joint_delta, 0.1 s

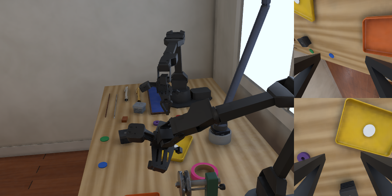R joints 66 14 87 1 78 78, 228 -75 146, -1 3 -100, 21 98 3, 52. L joints 11 -18 125 36 55 -20, 357 310 179, 25 -54 -80, 32 83 -46, 66. Camera 456 1008 689, -12 -91 -40, -99 16 -6

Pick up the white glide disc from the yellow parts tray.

R525578443500480541500 L507498511522485489500
